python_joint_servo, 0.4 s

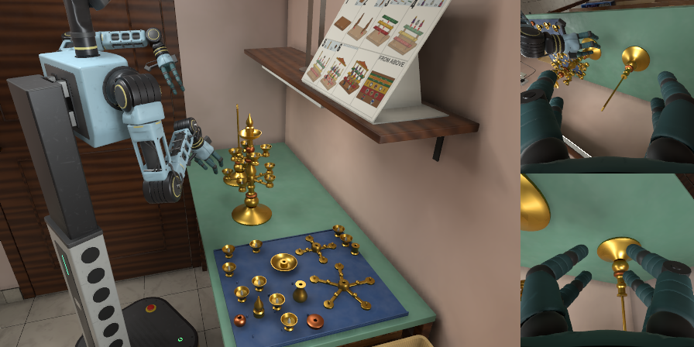R joints -2 10 -38 118 -11 -85 -55, 421 -63 151, 51 4 -86, -8 100 0, 43, tips 19 -29 131, 19 30 131, -19 28 131, -19 -28 131. L joints 116 67 -111 103 132 -72 -95, 460 201 420, -2 -59 -81, 56 66 -50, 112, tips 19 66 131, 19 -66 131, -19 -66 131, -19 66 131. Torso joints 850. Base. Camera -369 -1130 782, 63 63 -45, 71 -71 -1
right.servo_j([-0.031, 0.172, -0.669, 2.051, -0.188, -1.479, -0.964])
right.gripper.move(0.043)
right.move_thumb(0.019, -0.029, 0.131)
right.move_index(0.019, 0.030, 0.131)
right.move_middle(-0.019, 0.028, 0.131)
right.move_ring(-0.019, -0.028, 0.131)
left.servo_j([2.027, 1.164, -1.933, 1.789, 2.304, -1.264, -1.656])
left.gripper.move(0.112)
left.move_thumb(0.019, 0.066, 0.131)
left.move_index(0.019, -0.066, 0.131)
left.move_middle(-0.019, -0.066, 0.131)
left.move_ring(-0.019, 0.066, 0.131)
torso.move(0.850)
base.move(0.000, 0.000, 0.000)

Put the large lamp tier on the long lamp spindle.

right.servo_j([-0.265, 0.272, -0.549, 2.185, -0.101, -1.590, -0.885])
right.move_thumb(0.018, -0.029, 0.131)
left.servo_j([2.027, 1.163, -1.933, 1.790, 2.303, -1.263, -1.655])
